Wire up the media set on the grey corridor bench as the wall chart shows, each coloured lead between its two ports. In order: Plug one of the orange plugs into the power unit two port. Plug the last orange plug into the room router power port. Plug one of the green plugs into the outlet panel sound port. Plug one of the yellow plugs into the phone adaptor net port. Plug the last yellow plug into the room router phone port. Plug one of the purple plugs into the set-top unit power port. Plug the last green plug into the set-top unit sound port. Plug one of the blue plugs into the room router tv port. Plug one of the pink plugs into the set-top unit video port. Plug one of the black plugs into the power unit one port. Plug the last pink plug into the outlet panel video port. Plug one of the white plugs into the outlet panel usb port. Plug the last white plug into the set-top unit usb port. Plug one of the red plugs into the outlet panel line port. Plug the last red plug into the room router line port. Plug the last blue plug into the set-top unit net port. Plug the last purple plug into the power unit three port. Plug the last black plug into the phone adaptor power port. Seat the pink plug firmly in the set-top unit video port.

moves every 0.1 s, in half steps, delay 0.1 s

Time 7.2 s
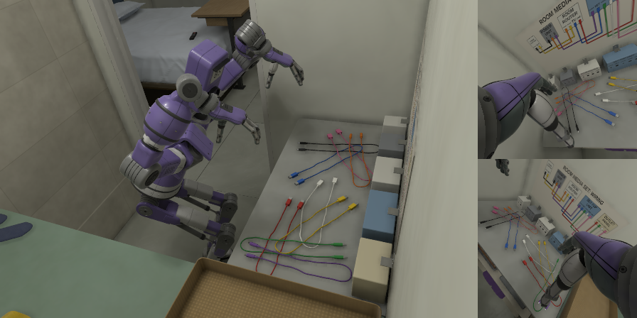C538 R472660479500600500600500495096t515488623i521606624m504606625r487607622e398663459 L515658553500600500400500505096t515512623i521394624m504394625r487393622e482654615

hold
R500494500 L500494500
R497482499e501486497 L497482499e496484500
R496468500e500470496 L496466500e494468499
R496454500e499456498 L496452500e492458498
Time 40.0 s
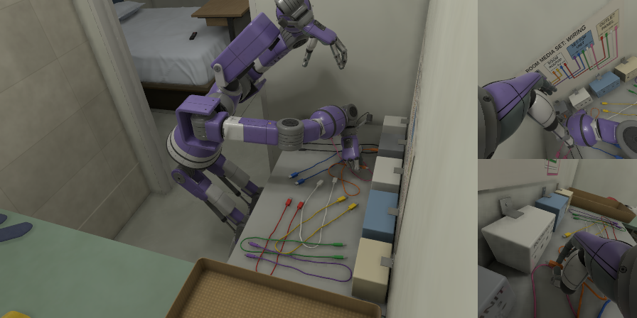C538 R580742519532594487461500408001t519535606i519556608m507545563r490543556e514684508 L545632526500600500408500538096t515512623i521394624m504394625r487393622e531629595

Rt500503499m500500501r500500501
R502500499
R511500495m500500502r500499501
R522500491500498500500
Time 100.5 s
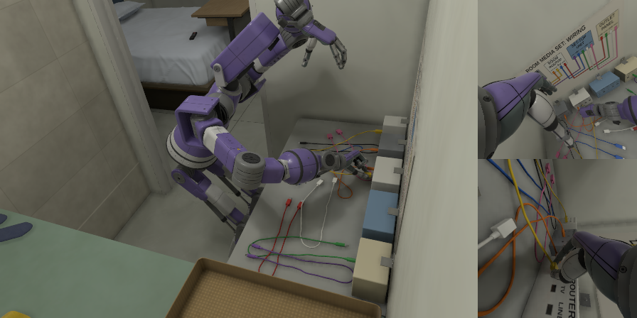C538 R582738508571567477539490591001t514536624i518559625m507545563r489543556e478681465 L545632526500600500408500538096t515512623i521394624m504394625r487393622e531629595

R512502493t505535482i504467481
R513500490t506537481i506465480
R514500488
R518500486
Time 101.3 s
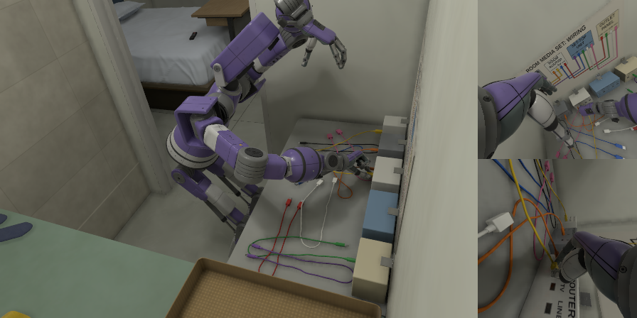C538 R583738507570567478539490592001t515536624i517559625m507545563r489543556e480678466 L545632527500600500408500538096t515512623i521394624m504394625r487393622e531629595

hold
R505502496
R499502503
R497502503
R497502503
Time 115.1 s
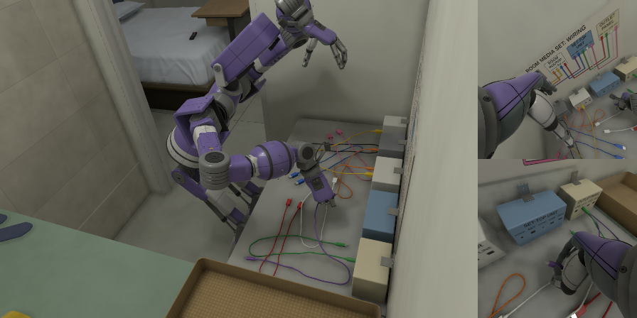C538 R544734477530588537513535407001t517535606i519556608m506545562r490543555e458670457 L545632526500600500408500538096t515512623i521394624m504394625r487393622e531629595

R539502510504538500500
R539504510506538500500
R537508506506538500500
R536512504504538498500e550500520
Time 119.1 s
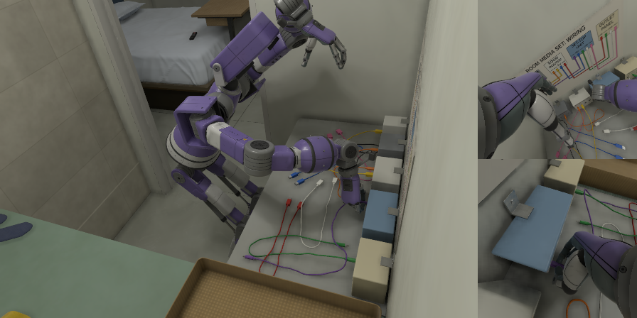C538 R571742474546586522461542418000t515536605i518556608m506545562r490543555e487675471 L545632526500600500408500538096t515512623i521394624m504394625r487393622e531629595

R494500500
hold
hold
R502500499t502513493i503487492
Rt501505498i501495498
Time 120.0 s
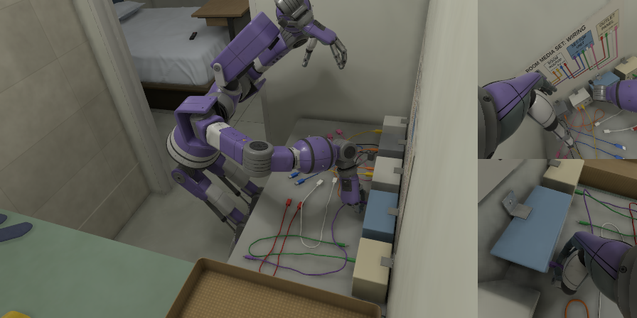C538 R570742474547586522461542418002t516534606i518558608m506545562r490543555e486675470 L545632526500600500408500538096t515512623i521394624m504394625r487393622e531629595

Rt500494500i499507499m500499502r500499502
Rt500492501i499508499m500498506r500499505
Rt500496500i499506500m500498507r500499505
Rt501500500i500502500m500499507r500499505
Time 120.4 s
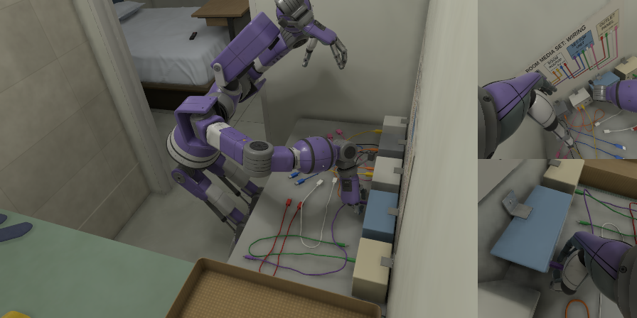C538 R570742474547586522461542418013t517527607i518565608m506543567r490542559e486675470 L545632526500600500408500538096t515512623i521394624m504394625r487393622e531629595

Rm500500506r500499505
Rr500499504
Rm500500503r500499504
hold
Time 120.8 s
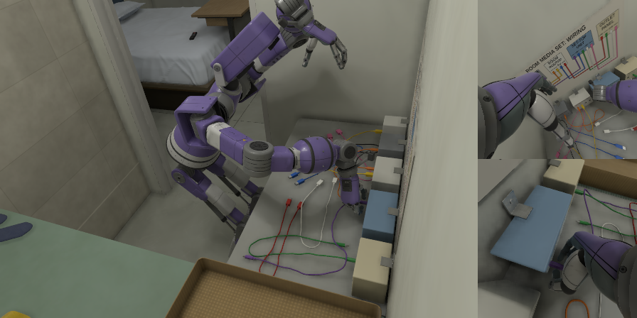C538 R570742474547586522461542418011t518529606i518565608m506543573r490541565e486675470 L545632526500600500408500538096t515512623i521394624m504394625r487393622e531629595

hold
R489478494e488482492
R474456489e473470483
R458438494e462466477
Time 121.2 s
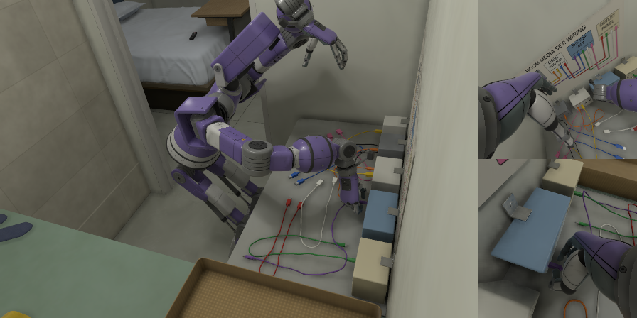C538 R568738473547586522461542418010t518529606i518565608m506543574r490541566e483672468 L546632526500600500408500538096t515512623i521394624m504394625r487393622e531630595

R449432497e452468473
R439446480495498504500e441470473
R433464454490498506500
R435484432482496510500
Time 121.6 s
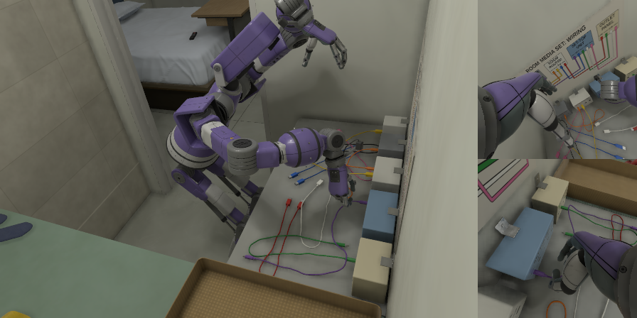C538 R556727468545587519461538416010t518529606i518565608m506543574r490541566e472667463 L545632526500600500408500538096t515512623i521394624m504394625r487393622e531629595

R443498422476492510500
R451518419472492512500
R456534425472492510500e467508488
R464556441472492510500
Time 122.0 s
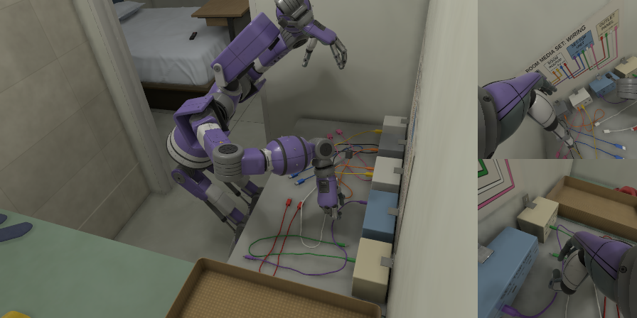C538 R545730451538592505464519409010t518529606i518565608m506543574r490541566e463668459 L545632526500600500408500538096t515512623i521394624m504394625r487393622e531629595

R477570462472492510500
R486574478475494508500
R493560488483496505500
R496536495490498502500
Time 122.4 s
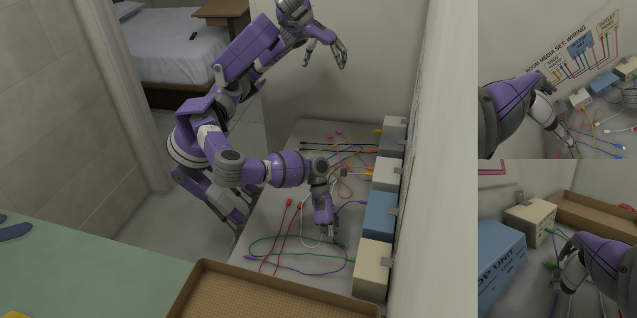C538 R541743445533594491468502405010t518529606i518565608m506543574r490541566e464673459 L546632526500600500408500538096t515512623i521394624m504394625r487393622e531629595

hold
hold
R500500500500500500500
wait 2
R515504483
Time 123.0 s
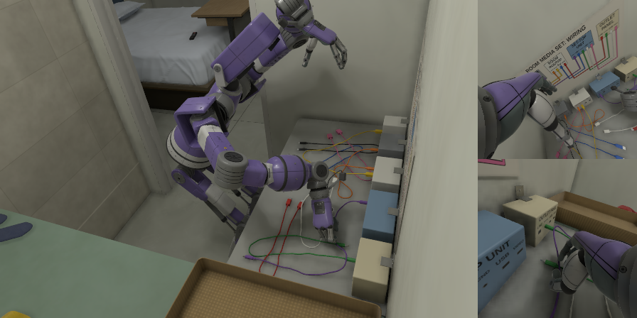C538 R541745445533594489469500405010t518529606i518565608m506543574r490541566e465674459 L545632526500600500408500538096t515512623i521394624m504394625r487393622e531629595

R527510467e523504508
R524528468e525508509
R510542483
R495540493
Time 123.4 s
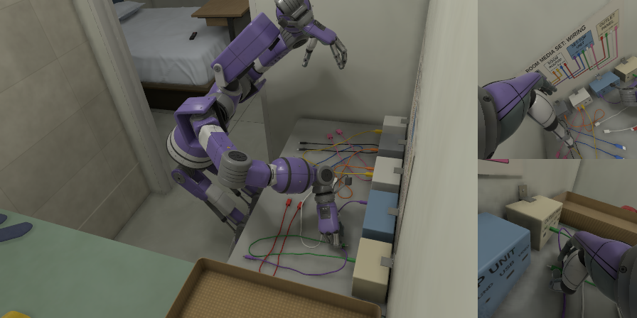C538 R545749440533594489468500405010t518529606i518565608m506543574r490541566e469676460 L546632526500600500408500538096t515512623i521394624m504394625r487393622e531629595

R488524503
R488510503
hold
hold
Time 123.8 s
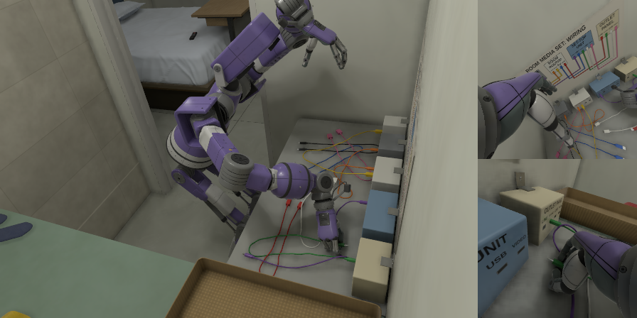C538 R543753440533594489469500405010t518529606i518565608m506543574r490541566e468677460 L545632526500600500408500538096t515512623i521394624m504394625r487393622e531629595

Rt500502500i500498500
Rt499504500i500495500
hold
R500504500t499503500i500495500
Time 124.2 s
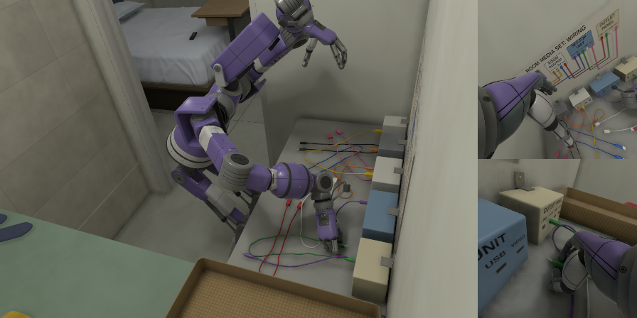C538 R543753439533594489469500405007t518531606i518563608m506543574r490541566e468677460 L545632526500600500408500538096t515512623i521394624m504394625r487393622e531629595

Rt500502500i501495500
Ri501495500
Rt500502500i501495500
Ri500495500
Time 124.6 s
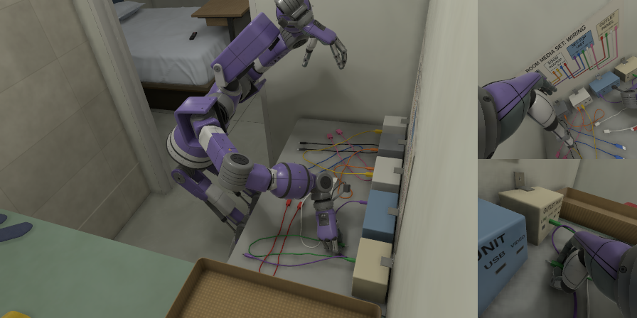C538 R543753439533594489468500405002t518534606i519559608m507543574r490541566e468677460 L545632526500600500408500538096t515512623i521394624m504394625r487393622e531629595

Rt500501499i500498499
Rt501504498i501495497m500500498r500500498
Rt501508496i502492495m500500497r500500497
Rm500500497
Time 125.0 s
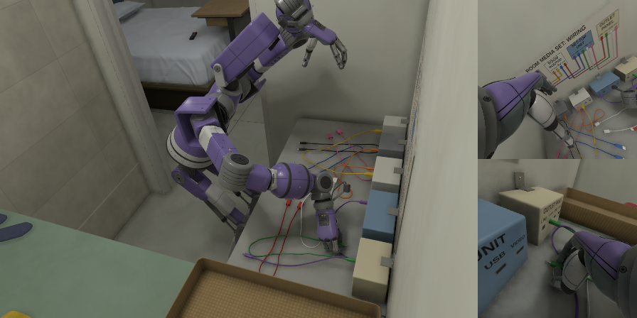C538 R543753439533594489468500405001t518534606i519557607m507543573r490541565e468677460 L545632526500600500408500538096t515512623i521394624m504394625r487393622e531629595

R501502502m500500497r500500497
R501494502m500500497r500500497
R500484500m500500497
R500468500t501506498i500494498m500500497r500501497
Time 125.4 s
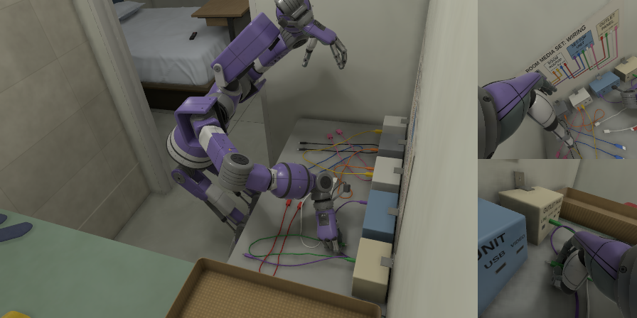C538 R543753440533594489469500405000t518535606i520556607m507543569r490541561e468677460 L545632526500600500408500538096t515512623i521394624m504394625r487393622e531629595

R500456500t500503499i499496499m500500497
R500450500m500500497r500501497
R500452500m500501498r500501498e493474499
R500466500i501496498
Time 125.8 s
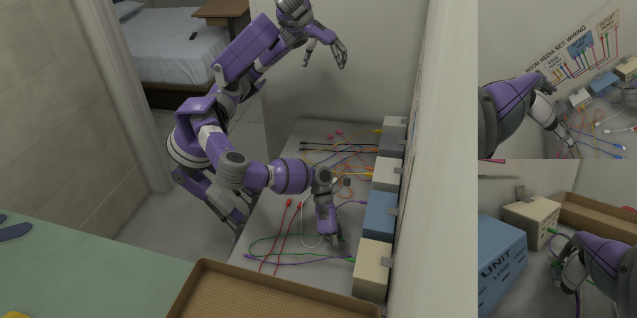C538 R543744440533594489469500405000t517535606i518556608m507543565r490542558e465673459 L545632526500600500408500538096t515512623i521394624m504394625r487393622e531629595

R500486500
hold
hold
hold
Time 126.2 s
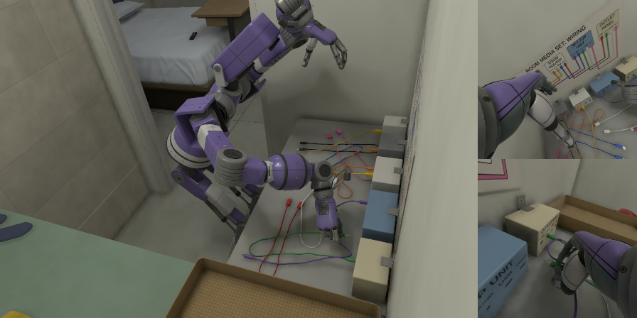C538 R543741440533594489468500405001t517534606i519556608m507544565r490542557e465672459 L545632526500600500408500538096t515512623i521394624m504394625r487393622e531629595

hold
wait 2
R496476502
R493450505
R491428510
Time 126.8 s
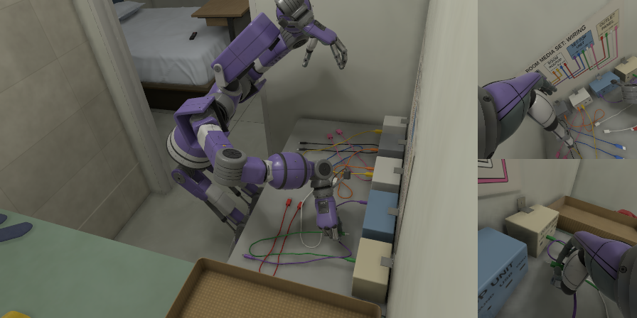C538 R542736440533594489468500405001t517534606i519556608m507544565r490542557e463670459 L546632526500600500408500538096t515512623i521394624m504394625r487393622e531629595

R493422518
R501422534e498464505
R513432551501502502500t501505498i501495497
R524454568501504502500t501506498i501494497m500501499
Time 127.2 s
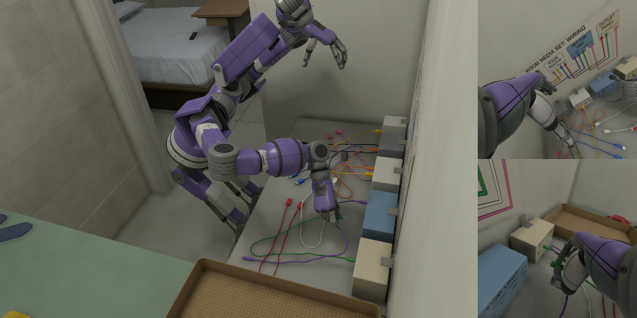C538 R542720447533594489468500405001t517534606i519556608m507544565r490542557e463664460 L545632526500600500408500538096t515512623i521394624m504394625r487393622e531629595

R528482573500506500500r500500499
R526520567t501504498i501496498
R520554552500504500500e549514519
R517576534501506502500i500496498m500499501r500500501e546524517
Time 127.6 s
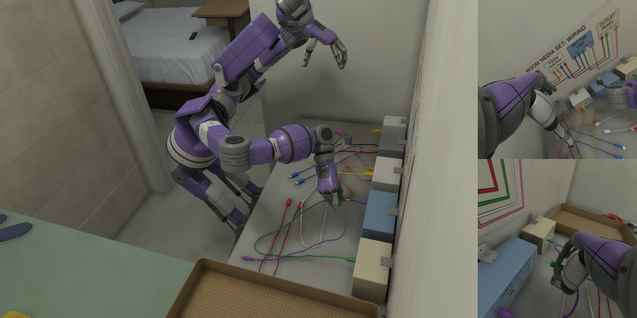C538 R547723460533594488465500406001t517535606i519556608m507545564r490542556e473664463 L545632526500600500408500538096t515512623i521394624m504394625r487393622e531629595

R517582521500506500500e544532516
R523578508500504500500e537534517
R529562497500502500500
R527544491
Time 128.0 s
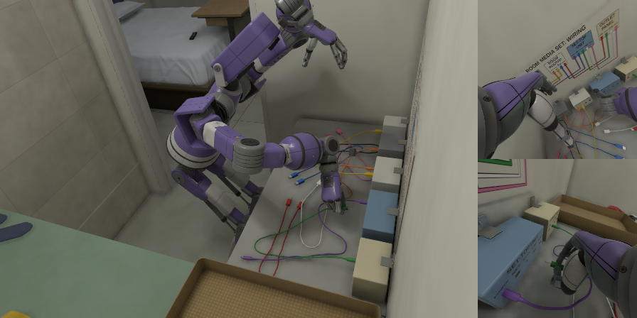C538 R552738462532594486462500408001t517534606i519556608m507544565r490542558e481670467 L545632526500600500408500538096t515512623i521394624m504394625r487393622e531629595

R520530491t501505498i501495497
R511516495t500506498i501494497m500501499r500500499
R504506498t500504499i501496498
hold
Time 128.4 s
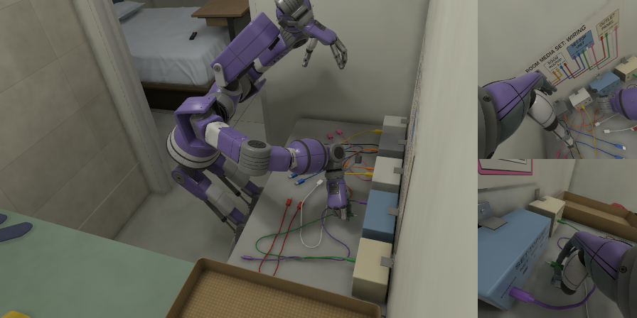C538 R555743461532594487462500408001t517535606i519556608m507545564r490542557e483673468 L545632526500600500408500538096t515512623i521394624m504394625r487393622e531629595

Rm500500501
Rt501504498r500500501
hold
R502500499500502500500
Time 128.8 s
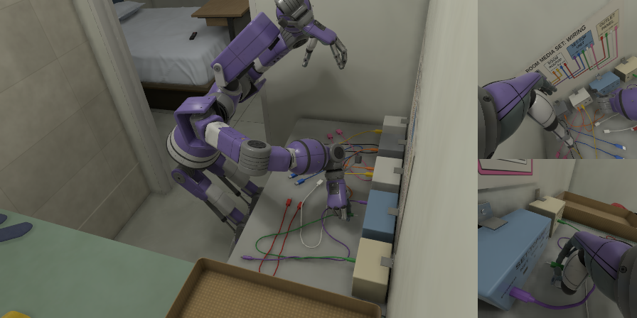C538 R555742461532594487462500408001t517534606i519556608m507545565r490542557e483673468 L545632526500600500408500538096t515512623i521394624m504394625r487393622e531629595

R510498494500504500500
R521498489501508502500
R523498488501508502500
R520498491501506502500
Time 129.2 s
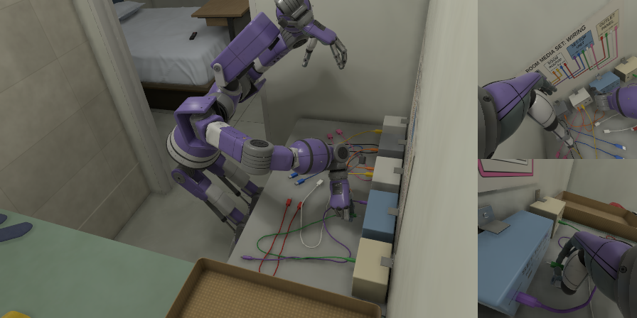C538 R558742459530594486458500409001t517534606i519556608m507545565r490542558e486673470 L545632526500600500408500538096t515512623i521394624m504394625r487393622e531629595

R513500495501504502500
R509500496
R507500497
R507500497
